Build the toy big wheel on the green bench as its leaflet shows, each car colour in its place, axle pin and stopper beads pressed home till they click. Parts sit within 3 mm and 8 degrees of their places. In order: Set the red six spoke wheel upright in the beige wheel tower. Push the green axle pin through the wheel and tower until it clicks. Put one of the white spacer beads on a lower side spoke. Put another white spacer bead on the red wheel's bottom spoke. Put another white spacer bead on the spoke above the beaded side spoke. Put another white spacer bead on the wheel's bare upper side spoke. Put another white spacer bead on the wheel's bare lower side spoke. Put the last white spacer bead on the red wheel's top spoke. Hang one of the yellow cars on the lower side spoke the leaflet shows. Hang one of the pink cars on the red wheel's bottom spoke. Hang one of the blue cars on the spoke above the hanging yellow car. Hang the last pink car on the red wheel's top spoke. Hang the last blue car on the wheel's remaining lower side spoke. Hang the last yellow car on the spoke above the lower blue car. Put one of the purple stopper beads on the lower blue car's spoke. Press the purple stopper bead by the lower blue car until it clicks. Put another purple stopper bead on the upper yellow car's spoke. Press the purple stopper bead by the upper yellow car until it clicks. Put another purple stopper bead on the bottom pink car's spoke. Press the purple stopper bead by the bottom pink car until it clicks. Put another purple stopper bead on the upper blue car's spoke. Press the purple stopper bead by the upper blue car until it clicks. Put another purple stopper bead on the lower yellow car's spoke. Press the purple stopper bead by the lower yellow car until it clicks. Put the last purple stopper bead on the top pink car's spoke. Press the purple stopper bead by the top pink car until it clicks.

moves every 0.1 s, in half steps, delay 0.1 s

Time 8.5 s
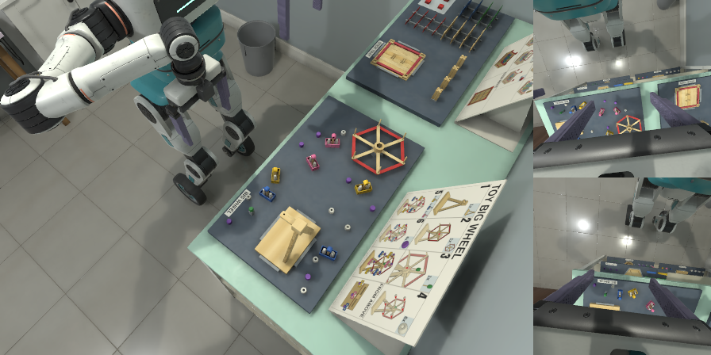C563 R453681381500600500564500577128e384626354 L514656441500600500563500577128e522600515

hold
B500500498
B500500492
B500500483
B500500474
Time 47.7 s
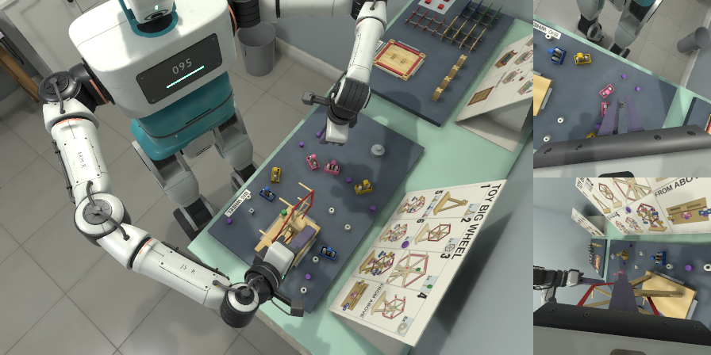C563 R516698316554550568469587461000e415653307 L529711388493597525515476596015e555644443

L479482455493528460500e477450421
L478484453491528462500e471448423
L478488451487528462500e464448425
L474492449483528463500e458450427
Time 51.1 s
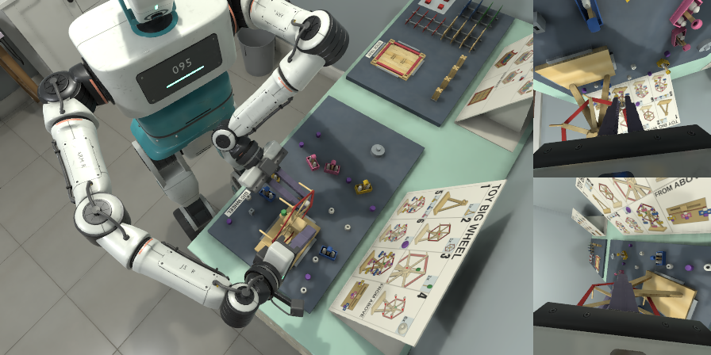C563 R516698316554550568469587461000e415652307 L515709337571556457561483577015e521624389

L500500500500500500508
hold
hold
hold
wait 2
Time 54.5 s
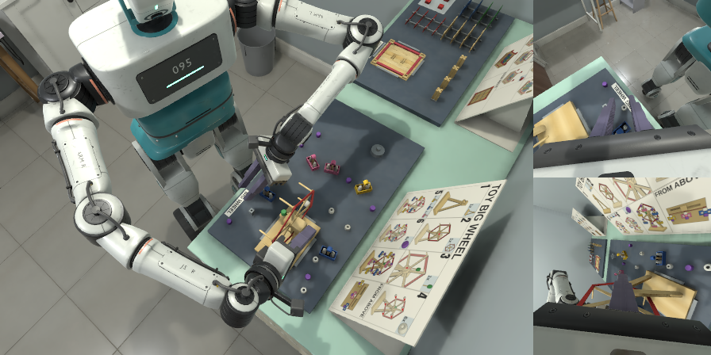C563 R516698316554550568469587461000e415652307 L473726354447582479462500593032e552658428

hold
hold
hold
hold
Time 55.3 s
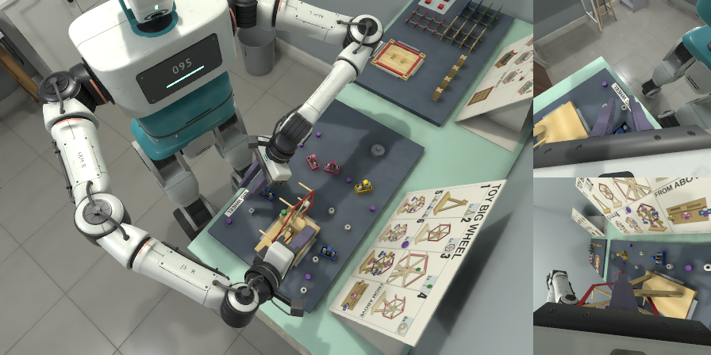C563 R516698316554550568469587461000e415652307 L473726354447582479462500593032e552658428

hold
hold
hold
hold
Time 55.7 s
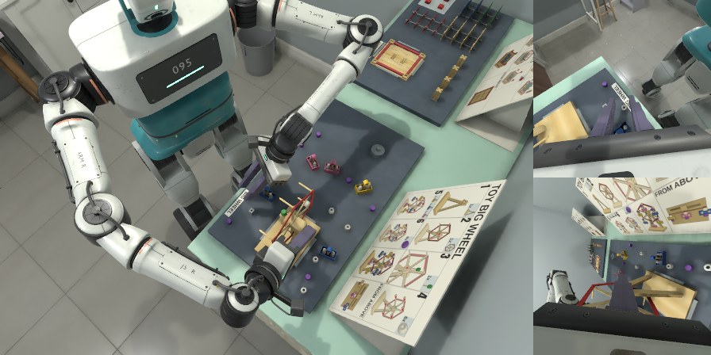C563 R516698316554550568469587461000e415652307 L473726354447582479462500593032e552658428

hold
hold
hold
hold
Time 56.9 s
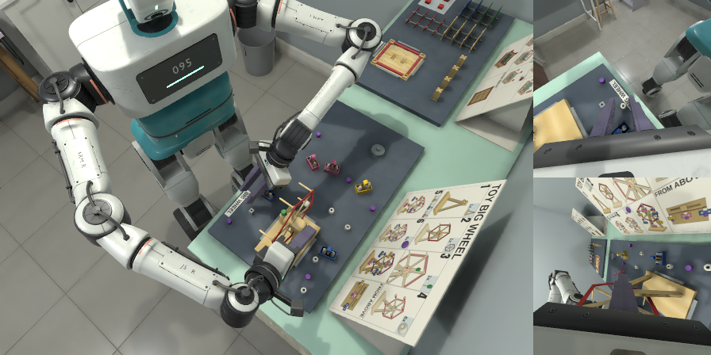C563 R516698316554550568469587461000e415652307 L473733354447582479463500593032e551660428

L500518502
L500508500
hold
hold
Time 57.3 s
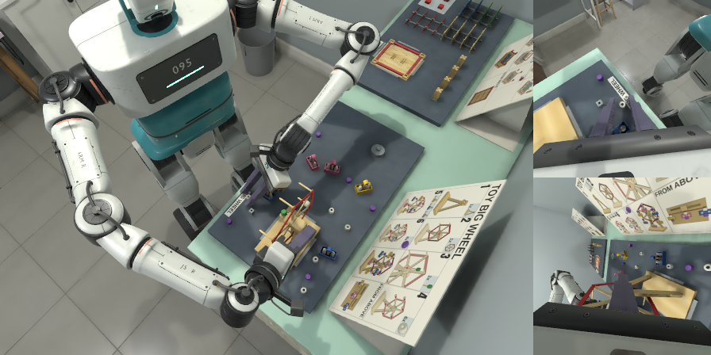C563 R516698316554550568469587461000e415652307 L473736354447582479462500593032e551662428

L500500500500500500468
hold
hold
hold
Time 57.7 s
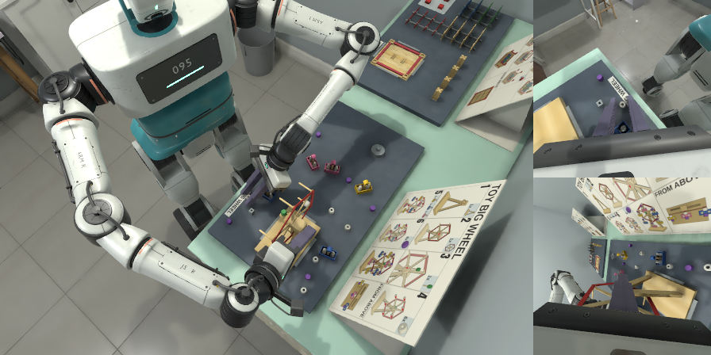C563 R516698316554550568469587461000e415652307 L473736354447582479462500593015e551662428

hold
hold
hold
hold
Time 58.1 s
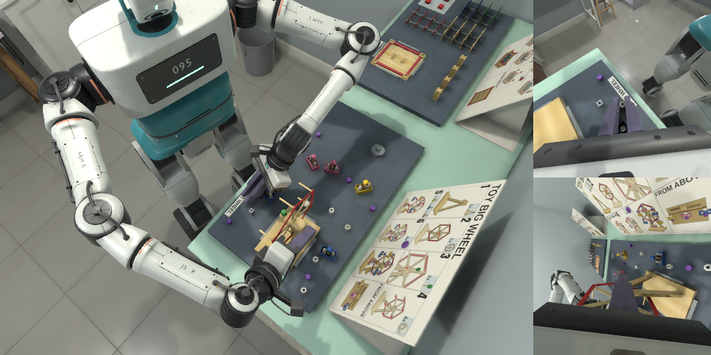C563 R516698316554550568469587461000e415652307 L473736354447582479462500593014e551662428

hold
L500484500498500500500
L502470496496502496500
L511468484485508480500
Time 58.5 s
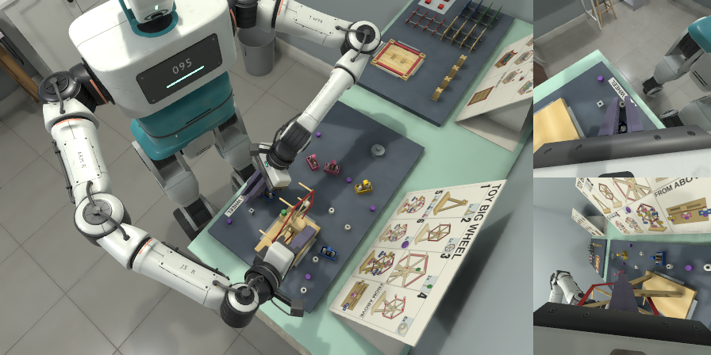C563 R516698316554550568469587461000e415652307 L473734354447582478463501593014e551662428

L519474471473514465500
L521482467469516455500
L521486469470516453500
L523488471474518453500
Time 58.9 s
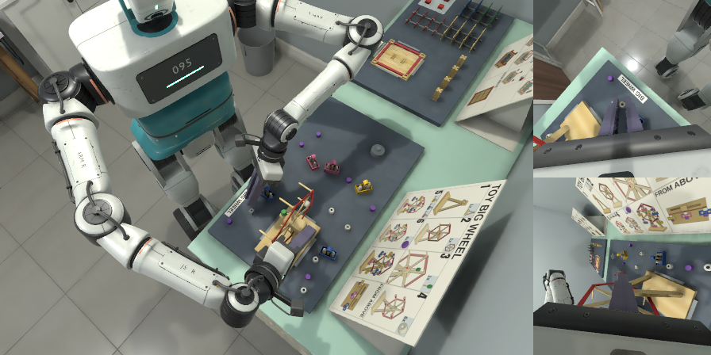C563 R516698316554550568469587461000e415652307 L477729348468588466477528593014e551655424

L521490473476518451500e482470453
L521490473478516449500
R500500500 L521490473482516449500
L521488475486516448500
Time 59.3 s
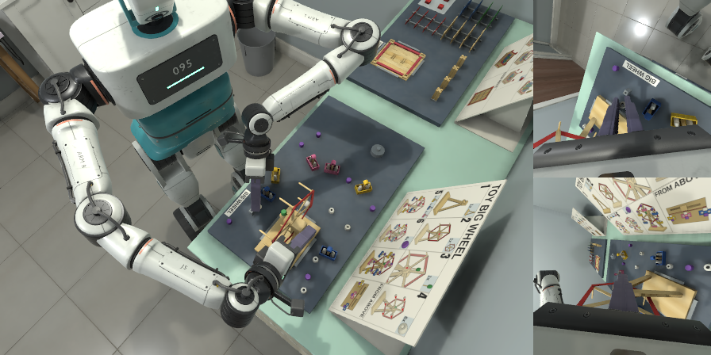C563 R516698316554550568469587461000e415653306 L481726342497588453504548588014e547649414

L521488477488516446500
L523488477490514444500
L523488475494514444500
L523488475498512444500
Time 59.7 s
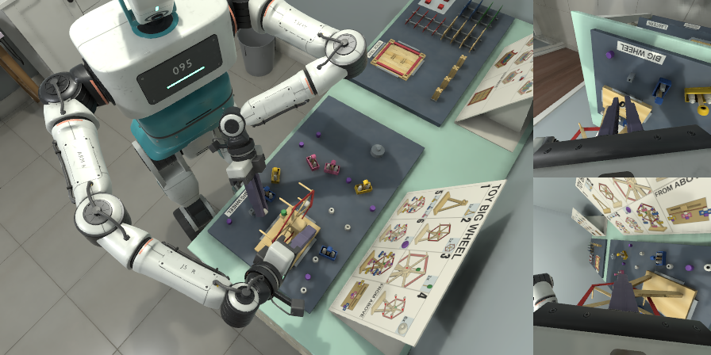C563 R516698316554550568469587461000e415653306 L486724337525579444534546582014e537644399

L523488477500510444500
L525486475500508448500
L525486475502506454500
L521490481503504466500
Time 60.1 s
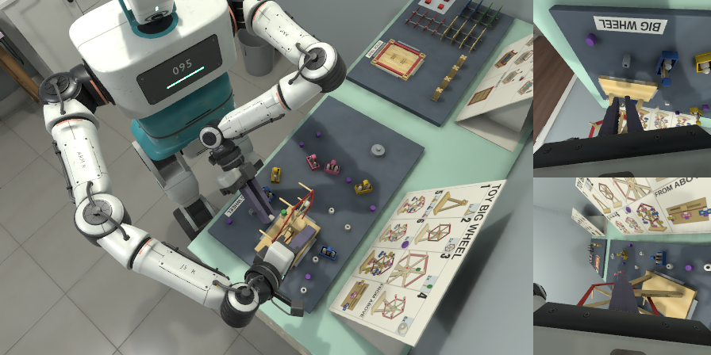C563 R516698316554550568469587461000e415653306 L492721331551563441556527578014e522640386

L516494487503502478500
L508498494502502490500
L504500498
hold
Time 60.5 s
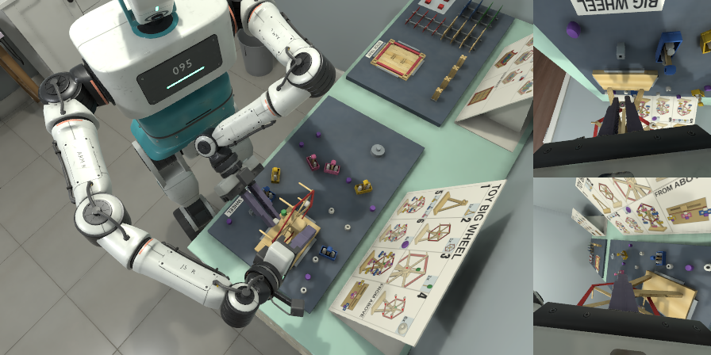C563 R516698316554550568469587461000e415653306 L495720329558556441561517577014e516639382

hold
hold
L504502498
L508502496
L508500496
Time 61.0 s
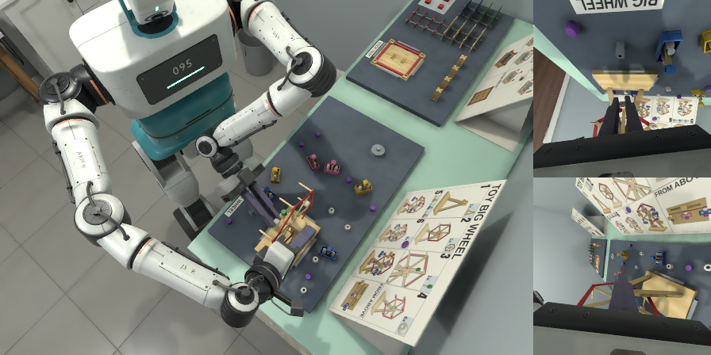C563 R516698316554550568469587461000e415653306 L495720328558556441561518577014e516639383

L506500494
L508500494
L510500492
L514500490
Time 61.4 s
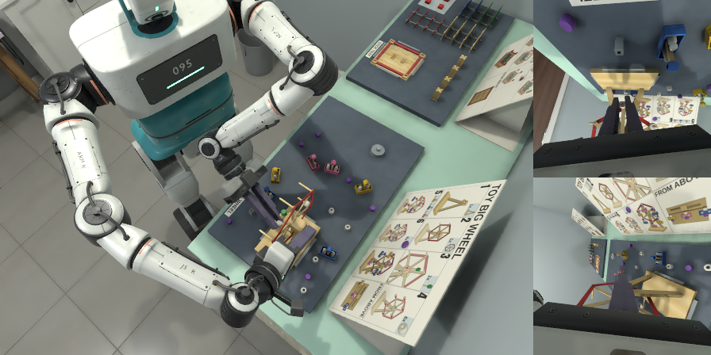C563 R516698316554550568469587461000e415653306 L497720327558557441561518577014e517639383

L518500485
L521500481
L525500481
L520500485
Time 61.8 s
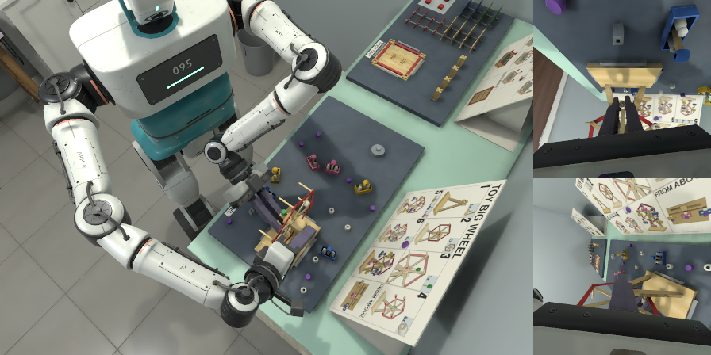C563 R516698316554550568469587461000e415653306 L501720323558557441561518577014e519638384

L510500492
hold
hold
hold
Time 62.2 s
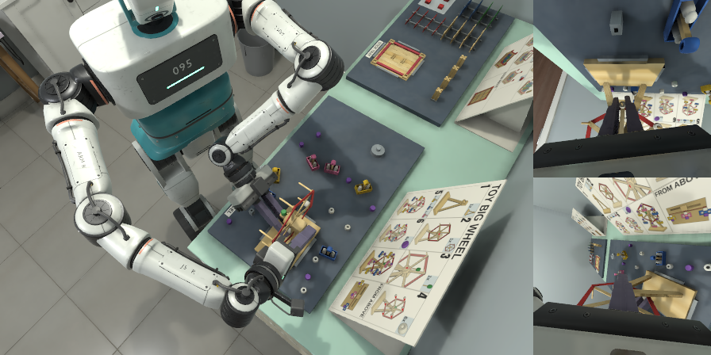C563 R516698316554550568469587461000e415653306 L503720322558557441561518577014e520638385

hold
hold
L500500500500500500510
L500500500500500500509
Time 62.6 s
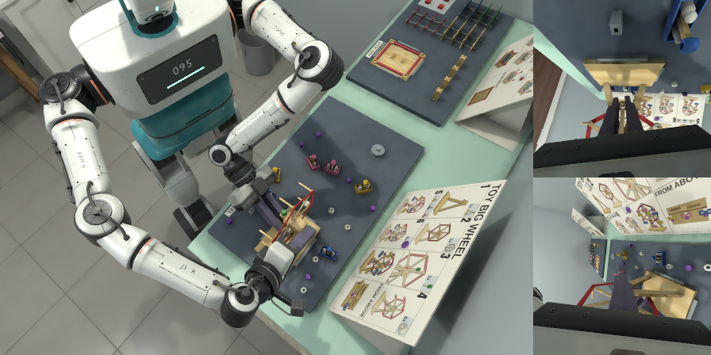C563 R516698316554550568469587461000e415653306 L503720322558557441561518577014e520638385

hold
hold
hold
hold
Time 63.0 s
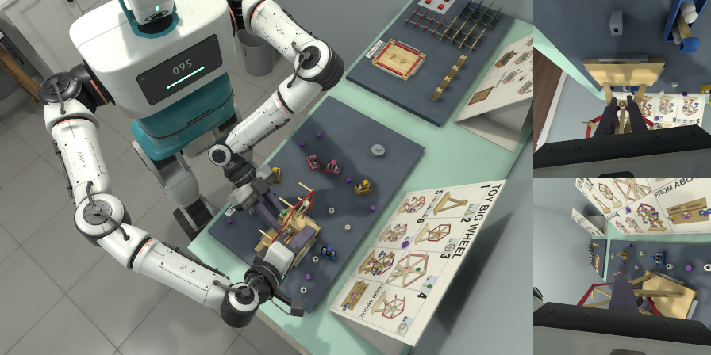C563 R516698316554550568469587461000e415653306 L503720322558557441561518577023e520638385

hold
hold
hold
L486500510
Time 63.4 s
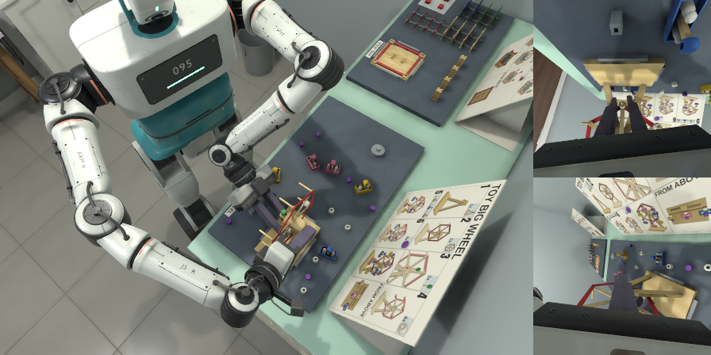C563 R516698316554550568469587461000e415653306 L503720322558557441561518577023e520638385

L473500523
L465500541502500504500
L474498559504500508509
L514498574515500522500
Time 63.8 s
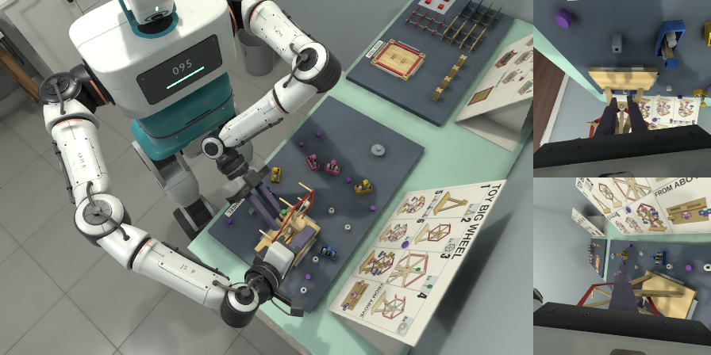C563 R516698316554550568469587461000e415653306 L498720329557558442561518577023e519638384

L555498582523500535500
L569496578527498541500
L564498568529498543500
L560498556531498543500
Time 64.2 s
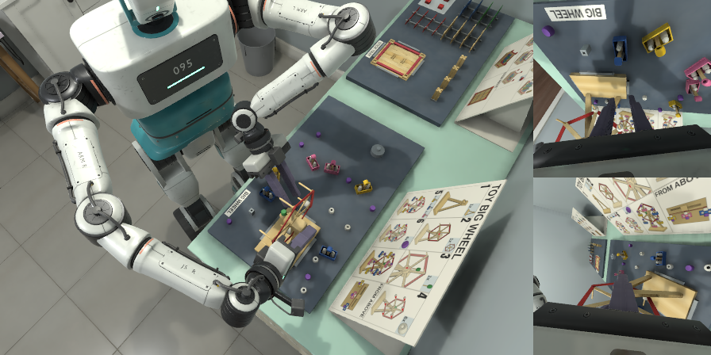C563 R516698316554550568469587461000e415653306 L508719346539580454555520581032e538631403

L560496546531498543500
L561496536529496543500
L563496528531496541500
L564496514533498539500
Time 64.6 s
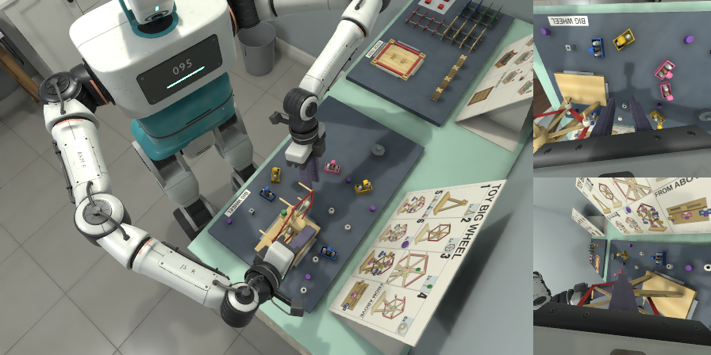C563 R516698316554550568469587461000e415653306 L522718356510596475547517587032e551628431

L562496500533498539500
L554498484529498535500
L545500471527498531500
L529508461525498527500
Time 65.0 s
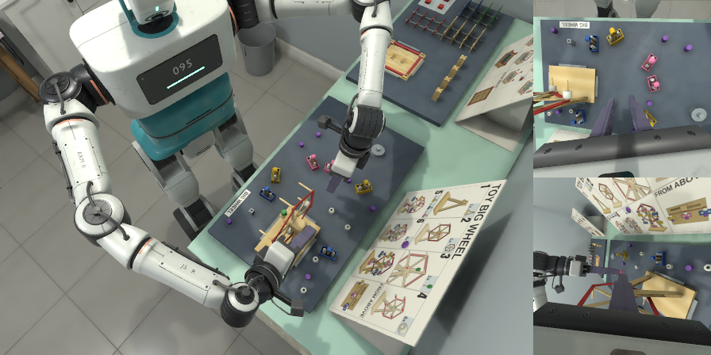C563 R516698316554550568469587461000e415653306 L534718355485599496542510590032e552633431

L498520454523498523500
L478530453521498521500
L477536469515498516500
L486534486508498508500
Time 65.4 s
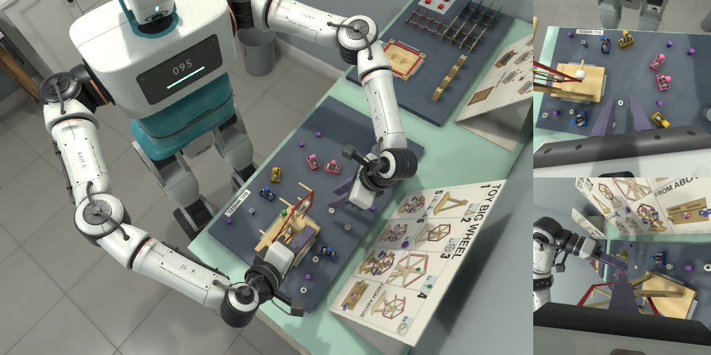C563 R516698316554550568469587461000e415653306 L534722345463592514540502592032e544643409

L496520496
hold
L502500500500500498500
hold
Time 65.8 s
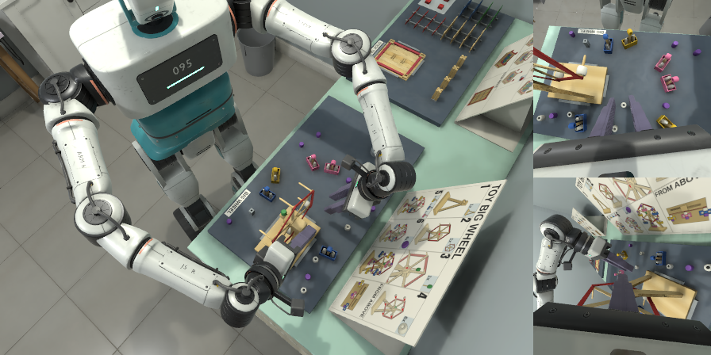C563 R516698316554550568469587461000e415653306 L532726344461591516539500592032e541648404

L500500500
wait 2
L500518500
L500536500e494512490
L500542500
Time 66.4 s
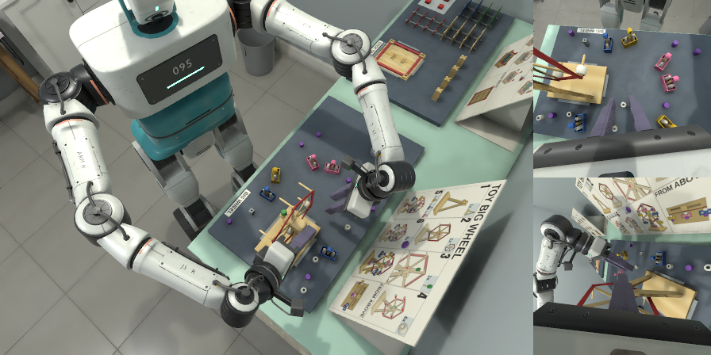C563 R516698316554550568469587461000e415653306 L533727344462591516539500592032e540648404

L502538500
L500528500
L500518500
hold
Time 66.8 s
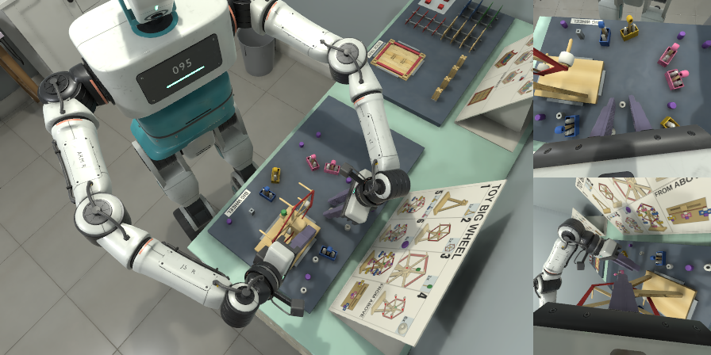C563 R516698316554550568469587461000e415653307 L533736344461591517539500592032e539652402

hold
L500500500500500500468
hold
hold
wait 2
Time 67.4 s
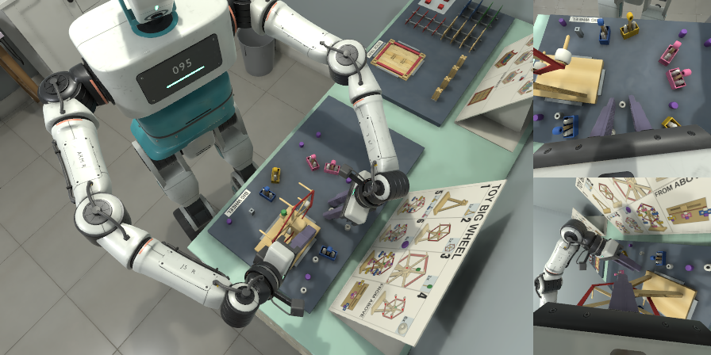C563 R516698316554550568469587461000e415653307 L533737344461591517539500592032e539653402

hold
hold
hold
L500482500
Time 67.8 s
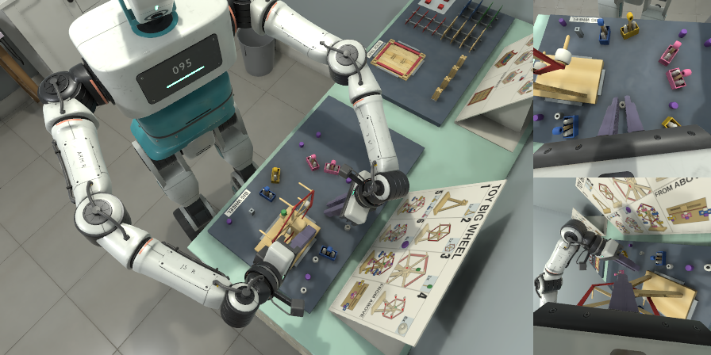C563 R516698316554550568469587461000e415653307 L533737344461591517539500592014e539653402

L502462504498502496500
L504452514490504486500
L507450524483504479500
L507448530481506477500
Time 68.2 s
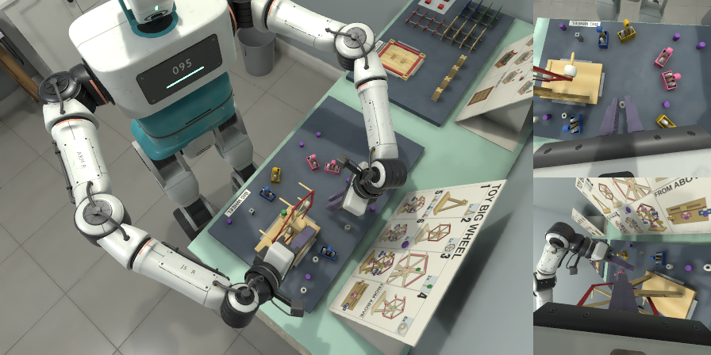C563 R516698316554550568469587461000e415653307 L533729346469594512541502591014e543646407

L503446530479508471500
L497446528475510463500
L491448526475510459500
L485450521477510459500
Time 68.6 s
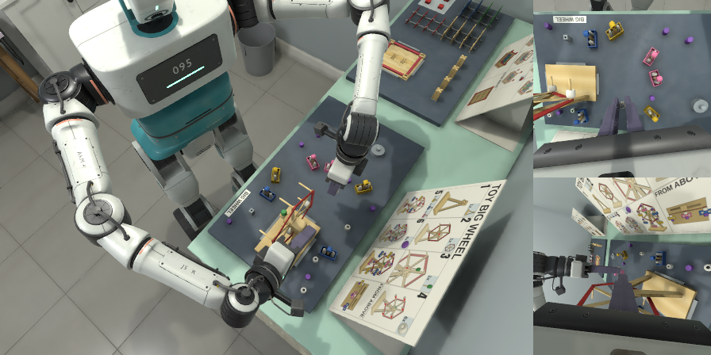C563 R516698316554550568469587461000e415653307 L534716352495600495548507588014e550631425

L478454513477510457500e489440524
L472456507477510457500
L468460501479510457500
L466462497481510455500
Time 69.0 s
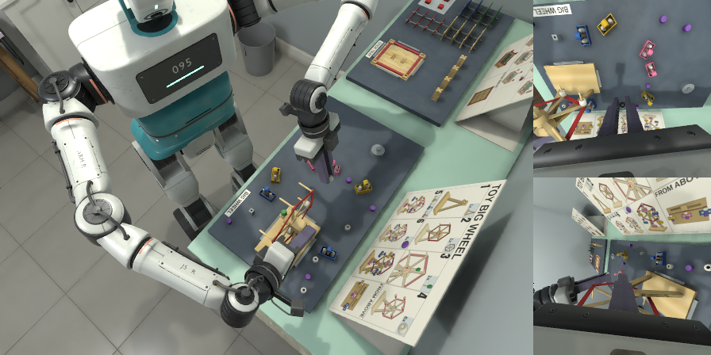C563 R516698316554550568469587461000e415652307 L529706355527593476556505583014e548618432

L462462491480508453500
L458462489480508453500
L454462486481506455500
L451462480483506455500
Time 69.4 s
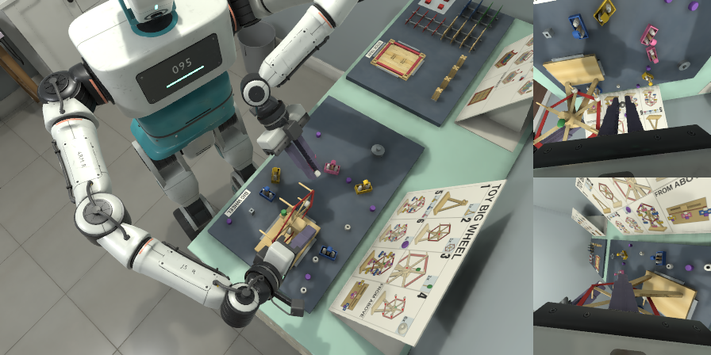C563 R516698316554550568469587461000e416652307 L520698353555573460562496578014e538609418

L445462474485504454500
L443464470485504458500
L459472467489502468500
L481482471493502482500
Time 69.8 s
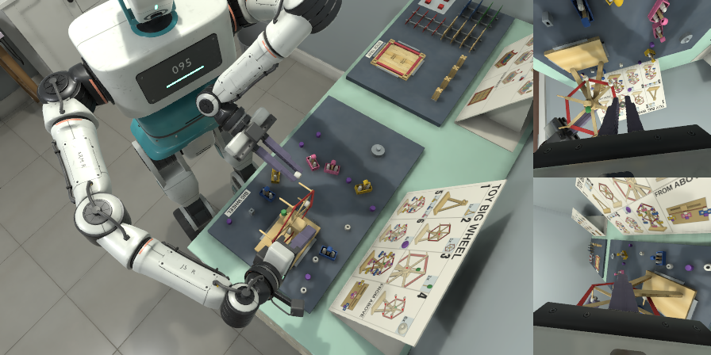C563 R516698316554550568469587461000e416652307 L508689347573547451562485577014e515607394

L495492482498502492500
hold
hold
hold
hold
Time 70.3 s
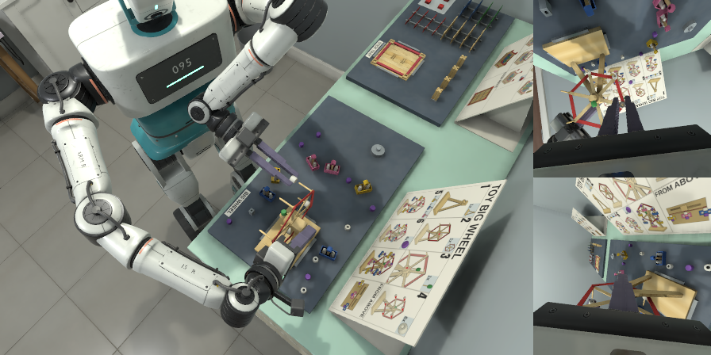C563 R516698316554550568469587461000e415652307 L507688344576542450561483577014e509608390

L504502498
L508502496
L508500494
L506500494
L506500494
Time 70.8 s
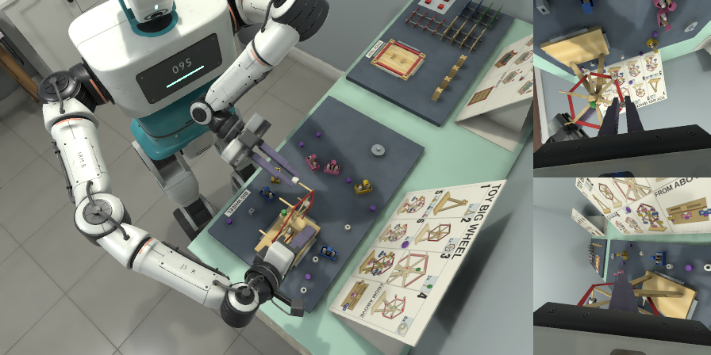C563 R516698316554550568469587461000e415652307 L508688343576542450561483577014e509608390

L510500494
L514500490
L518500485
L523500483
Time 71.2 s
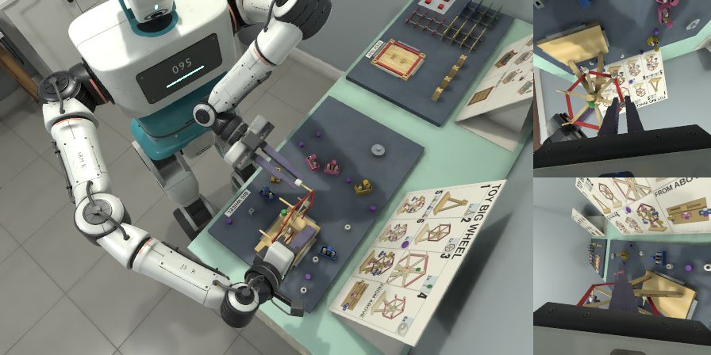C563 R516698316554550568469587461000e415652307 L510688341576542450561482577014e511608391

L525500481
L518500485
L510500492
hold
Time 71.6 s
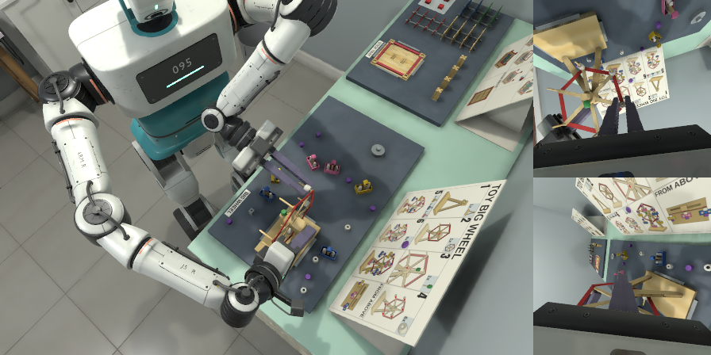C563 R516698316554550568469587461000e415652307 L515688337576542450561483577014e513607393

hold
hold
L500500500500500500510
L500500500500500500509
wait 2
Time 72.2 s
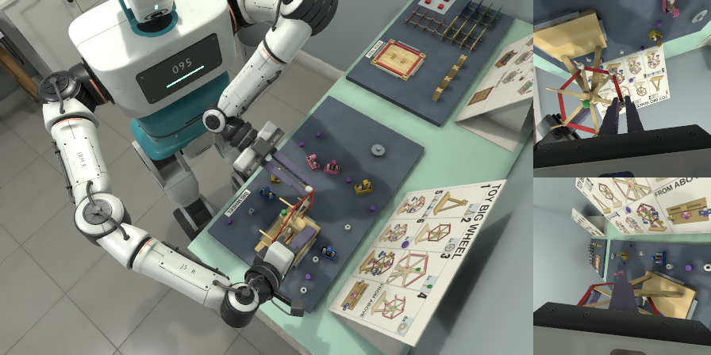C563 R516698316554550568469587461000e415652307 L515688337576542450561483577020e514607393

hold
hold
hold
hold
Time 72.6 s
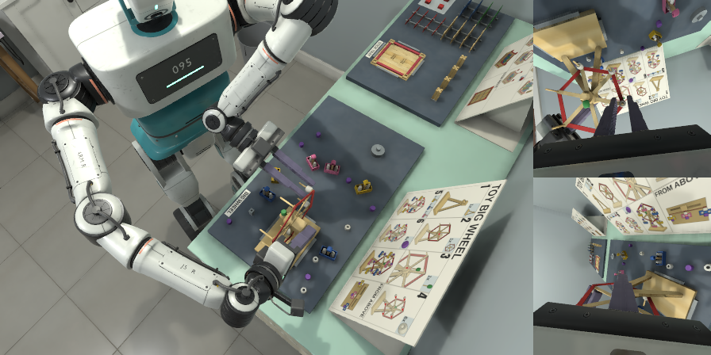C563 R516698316554550568469587461000e415652307 L515688337576542450561483577023e514607393

hold
L486500510
L471500523
L455498535496500504500
